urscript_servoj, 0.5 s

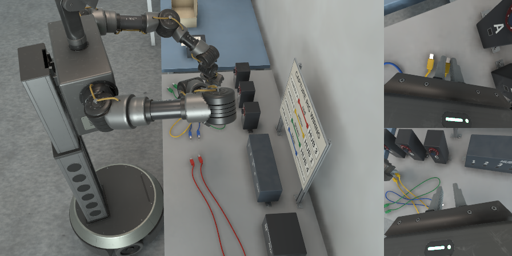R joints 104 28 -124 133 -61 -48 2, 509 -192 975, 62 11 -78, 13 -99 -4, 25. L joints 81 0 -120 56 -64 -17 10, 660 150 812, 34 28 -90, 63 -78 0, 13. Torso joints 774. Base. Camera 68 -1086 2139, 22 59 -78, 94 -35 0
servoj([1.8142, 0.4971, -2.1556, 2.3261, -1.0655, -0.8295, 0.0330]) # right
rq_move(197) # right
servoj([1.4160, 0.0057, -2.0893, 0.9810, -1.1220, -0.3028, 0.1736]) # left
rq_move(226) # left
set_torso([0.774])
set_base([0.000, 0.000, 0.0000])

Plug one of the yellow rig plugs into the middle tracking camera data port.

servoj([1.7277, 0.2743, -2.0849, 2.2777, -1.0014, -0.9348, 0.3271]) # right
servoj([1.5300, 0.2796, -2.0445, 1.4951, -0.9627, -0.4382, 0.1920]) # left
rq_move(255) # left
set_base([0.000, 0.000, 0.0001])
